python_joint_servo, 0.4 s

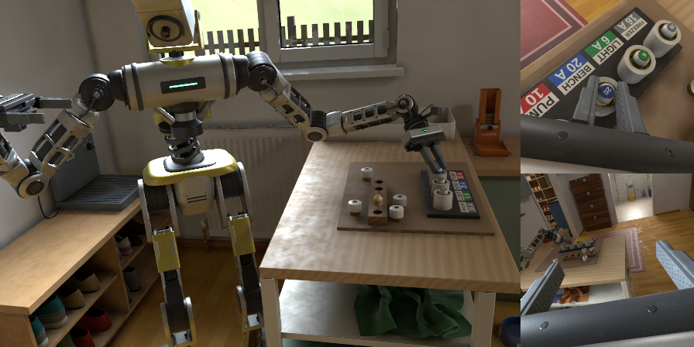R joints 3 45 48 119 -49 88 -33, 314 -298 388, 37 93 -7, 93 -37 -1, 110. L joints -22 37 64 85 -108 73 -47, 286 662 79, 73 7 -68, 10 -100 0, 21. Torso joints 397. Base. Camera 1417 -118 599, -91 21 -36, 26 96 -9
right.servo_j([0.050, 0.786, 0.829, 2.083, -0.851, 1.529, -0.573])
right.gripper.move(0.110)
left.servo_j([-0.390, 0.650, 1.116, 1.485, -1.886, 1.269, -0.827])
left.gripper.move(0.021)
torso.move(0.397)
base.move(0.000, 0.000, 0.000)

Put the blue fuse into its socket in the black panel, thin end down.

left.servo_j([-0.389, 0.647, 1.113, 1.482, -1.886, 1.265, -0.831])
left.gripper.move(0.034)
